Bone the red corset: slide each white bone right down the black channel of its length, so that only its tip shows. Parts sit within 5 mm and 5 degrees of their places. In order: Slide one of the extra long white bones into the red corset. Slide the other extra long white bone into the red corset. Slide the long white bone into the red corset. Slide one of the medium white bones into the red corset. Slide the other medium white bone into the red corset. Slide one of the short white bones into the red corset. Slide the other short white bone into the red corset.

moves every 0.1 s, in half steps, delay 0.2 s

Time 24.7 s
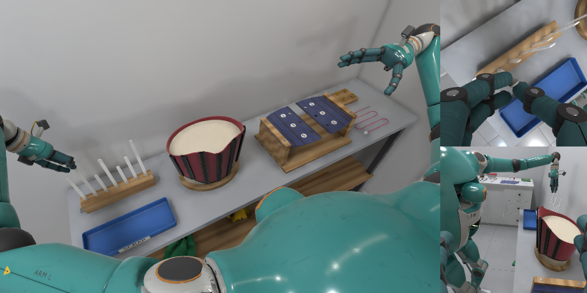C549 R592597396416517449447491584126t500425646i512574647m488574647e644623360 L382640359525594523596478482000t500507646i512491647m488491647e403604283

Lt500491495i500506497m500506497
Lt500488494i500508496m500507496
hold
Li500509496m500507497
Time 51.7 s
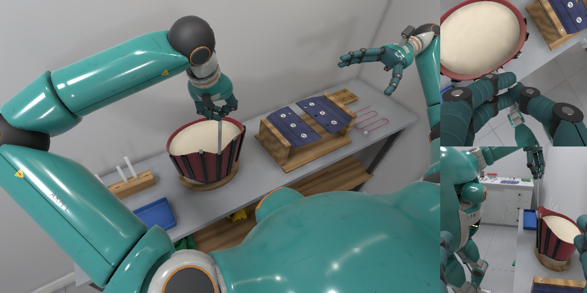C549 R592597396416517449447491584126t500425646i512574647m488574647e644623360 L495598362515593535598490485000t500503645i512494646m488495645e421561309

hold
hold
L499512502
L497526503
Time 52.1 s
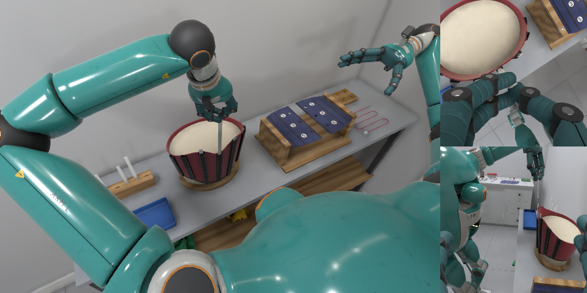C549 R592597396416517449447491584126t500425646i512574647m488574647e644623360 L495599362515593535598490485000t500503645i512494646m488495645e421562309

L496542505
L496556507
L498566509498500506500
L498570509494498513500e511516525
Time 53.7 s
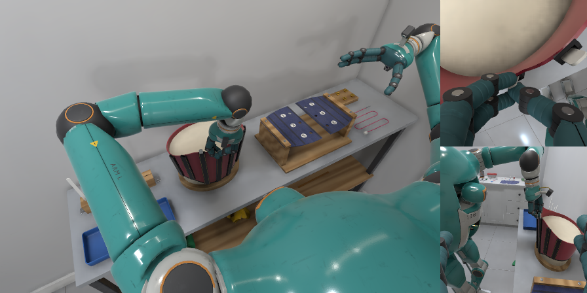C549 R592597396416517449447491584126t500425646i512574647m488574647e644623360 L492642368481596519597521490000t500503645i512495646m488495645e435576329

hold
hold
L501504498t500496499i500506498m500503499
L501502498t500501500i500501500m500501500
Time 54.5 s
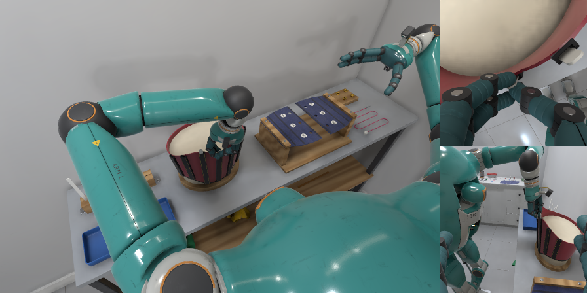C549 R592597396416517448447491584126t500425646i512574647m488574647e644623360 L493642368480596518597522490000t500504645i512493647m488494645e436576330

L506454492t500515500i500486499m500486501
L498438490i500486498m500489501e496460483
L472428490499502494500i500489499
L442432488500502490500t500504501i500498501
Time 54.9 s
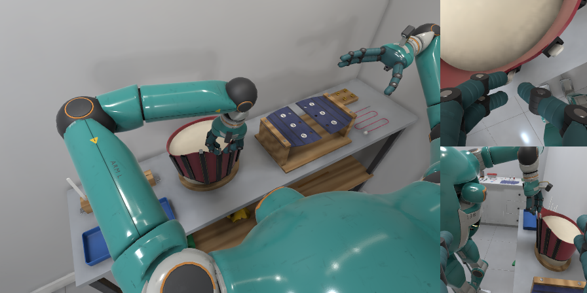C549 R592597396416517449447491584126t500425646i512574647m488574647e644623360 L494634367480596518597522490015t500516645i512483646m488484646e436573330

L412458487500502487500i500502501
L395486489500502487500
L391498491500502487500
L390500492501502486500
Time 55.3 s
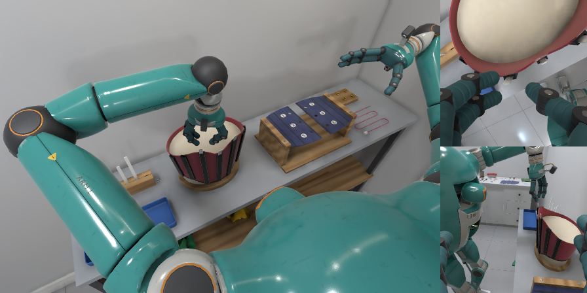C549 R592597396416517449447491584126t500425646i512574647m488574647e644623360 L480623364488597519598514488025t500522646i512478646m488480646e425568317

L391500491500502484500e448512403
L390502489499502486500e460508407
L391504491500502487500
L390508492502502488500
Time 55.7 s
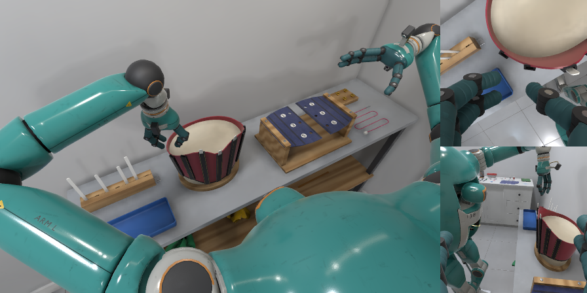C549 R592597396416517449447491584126t500425646i512574647m488574647e644623360 L456622363500598519599503486025t500522646i512479646m488480646e410572296

L391512491502502488500
L392516489500502490500
L392522489499502492500
L395528489501502493500
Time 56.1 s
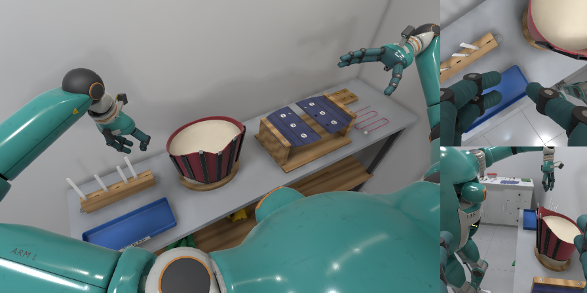C549 R592597396416517449447491584126t500425646i512574647m488574647e644623360 L432624361510597520599493485025t500522646i512479646m488480646e405574280

L396534487499500494500
L398536486498500496500
L399540487500500497500e497512497
L401542488500500497500e499510504
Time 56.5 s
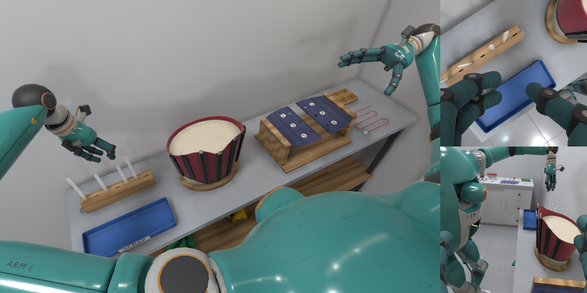C549 R592597396416517449447491584126t500425646i512574647m488574647e644623360 L409631359516597520598487484025t500522646i512479646m488480646e403577273

L402542489500502497500
L405542489501502498500
L418536489501500498500
L435528491
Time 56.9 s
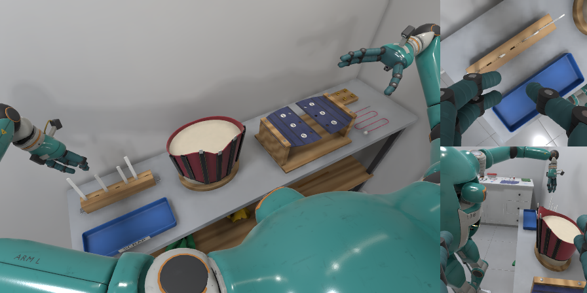C549 R592597396416517449447491584126t500425646i512574647m488574647e644623360 L388640357520596520597484483025t500522646i512479646m488480646e402581275

L455518494500500500500
L473512496
L488506498500500500500
L496502499
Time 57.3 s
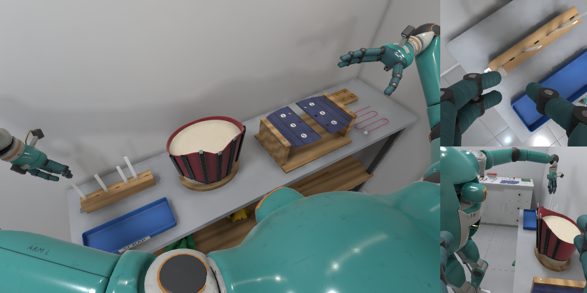C549 R592597396416517449447491584126t500425646i512574647m488574647e644623360 L375645356521596520597482483025t500522646i512479646m488480646e402586280

hold
hold
L502516504t500495499i500504500m500503500
L502532504m500504500
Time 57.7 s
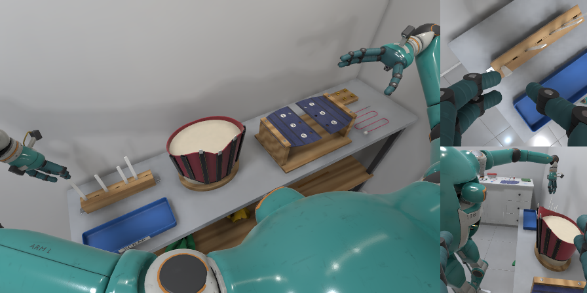C549 R592597396416517449447491584126t500425646i512574647m488574647e644623360 L374646355521596520597482483025t500522646i512479646m488480646e402586281

L503538503t500495500i500504500
L502534501t500496500i500505500m500504500
L500524500t500496500m500504500
L498512499t500495500i500505500m500504500
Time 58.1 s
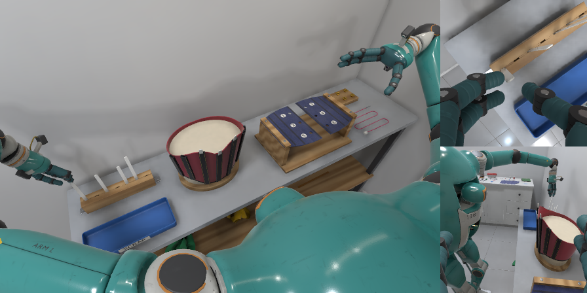C549 R592597396416517449447491584126t500425646i512574647m488574647e644623360 L374652356521596520597482483016t500517645i512483646m488483646e402589281

L500504500t500496500i500505500m500504500
Lt500496500i500505500m500504500
Lt500496500i500505500m500504500
Lt500496500i500505500m500504500
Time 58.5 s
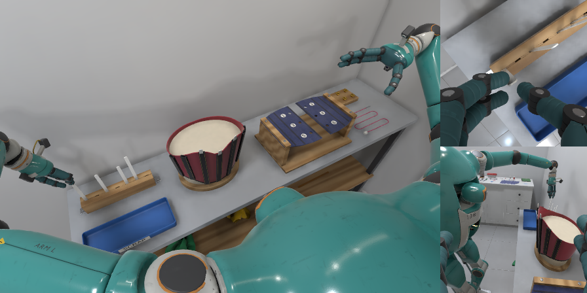C549 R592597396416517449447491584126t500425646i512574647m488574647e644623360 L374655356521596520597482483006t500512645i512488647m488488646e402590282

Lt500496500i500505500m500504500
Lt500496500i500504500m500504500
Li500503500m500504500
Lt500497498i500503498m500502499
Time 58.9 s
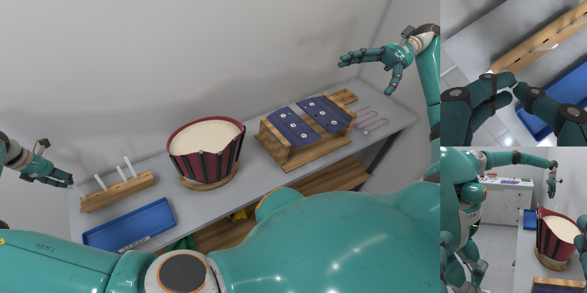C549 R592597396416517449447491584126t500425646i512574647m488574647e644623360 L374655356521596520597482483000t500507645i512493647m488492646e402590282

Lt500493496i500506497m500504498
Lt500490494i500509495m500506496
Li500508496
Lt500491496i500509496
L500498500
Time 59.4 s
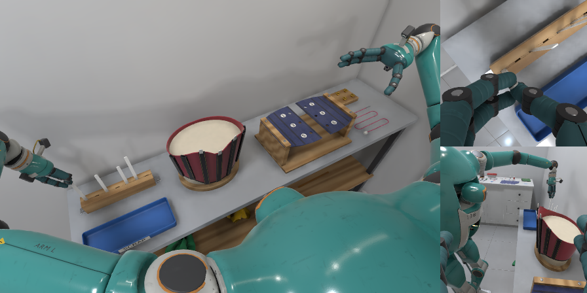C549 R592597396416517449447491584126t500425646i512574647m488574647e644623360 L374655356521596520597482483000t500505644i512495646m488496645e402590282

L500486500
L500470500
L500450500t500492496
L503432500
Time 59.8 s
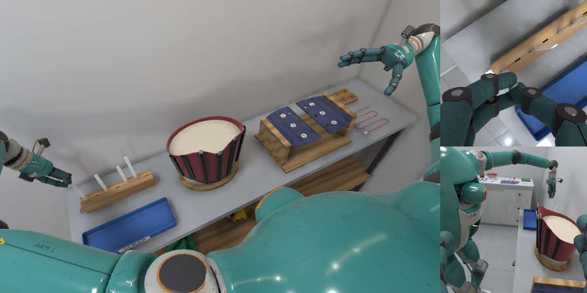C549 R592597396416517449447491584126t500425646i512574647m488574647e644623360 L374654356521596520597482483000t500504644i512495646m488496644e402590282

L516416500500498500500
L534412500500496500500
L561422498500494500500
L582438495500492500500
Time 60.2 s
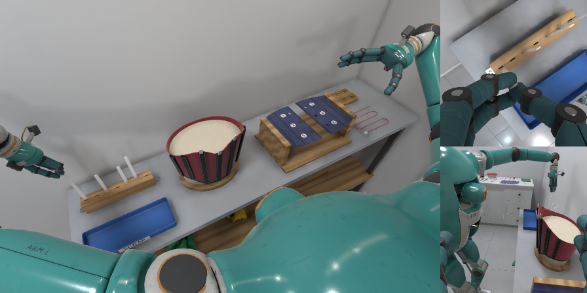C549 R592597396416517449447491584126t500425646i512574647m488574647e644623360 L375639356521596521597483483000t500504644i512495646m488496644e403584280

L593448494503490500500
L596452496503490500500
L597454499502490501500e504474473
L597456505502488501500e505478488
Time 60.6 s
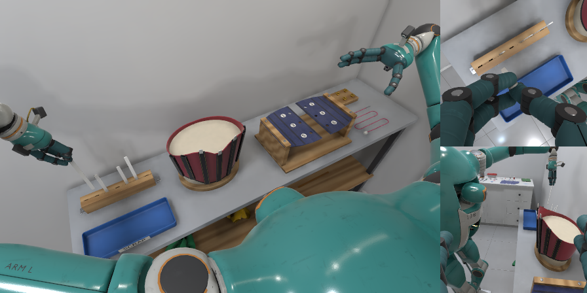C549 R592597396416517448447491584126t500425646i512574647m488574647e644623360 L392624355518596523598484489000t500504644i512495646m488496644e403577270

L599458512502486501500e503484500
L600466517502486501500e506488515
L600464523502486501500
L601466526502484501500
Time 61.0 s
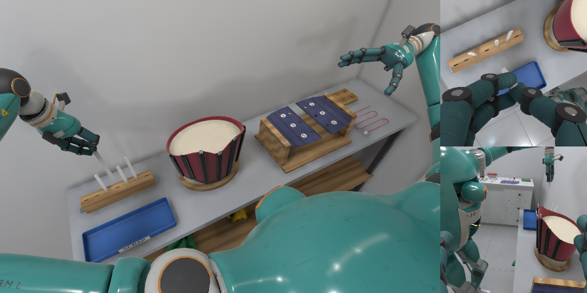C549 R592597396416517448447491584126t500425646i512574647m488574647e644623360 L413615355514596525599486498000t500504644i512495646m488496644e404572266

L598468532503484503500
L598470535504482501500
L597472536503482500500e520478571
L599472537502482501500
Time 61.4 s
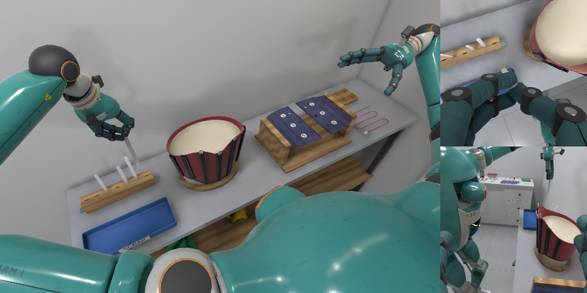C549 R592597396416517448447491584126t500425646i512574647m488574647e644623360 L435607360508596528599488510000t500504644i512495646m488496644e405570275

L599474537503482503500
L599470537505482504500
L596476538503482503500
L597476539503482503500
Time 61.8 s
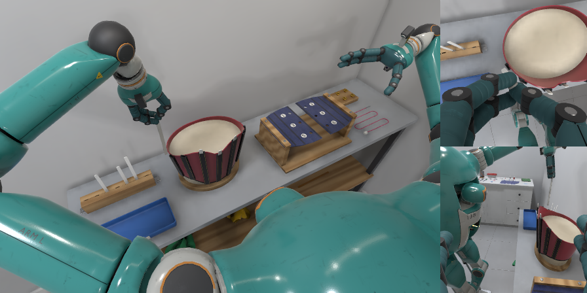C549 R592597396416517449447491584126t500425646i512574647m488574647e644623360 L457601368503595531597490523000t500504644i512495646m488496644e411565292

L599478537500482503500e570466579
L600482536502484504500e576464571
L603488533503488503500
L602496530502490501500
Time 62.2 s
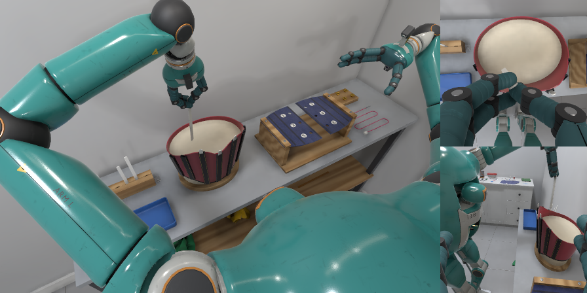C549 R592597396416517448447491584126t500425646i512574647m488574647e644623360 L478596376496595532593492536000t500504644i512495646m488496644e424559311

L601500529502492501500
L601506526503494500500
L587508520503496500500
L568506515
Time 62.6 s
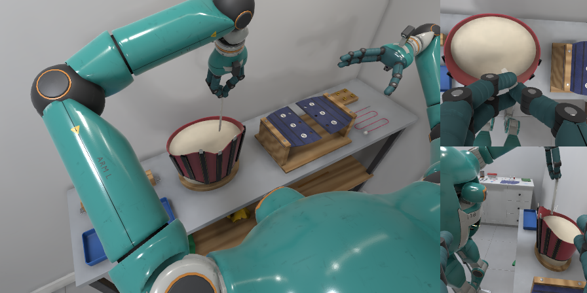C549 R592597396416517448447491584126t500425646i512574647m488574647e644623360 L501595382491594532590494544000t500504644i512495646m488496644e443554325

L545504511
L528504507500498500500
L513504503
hold
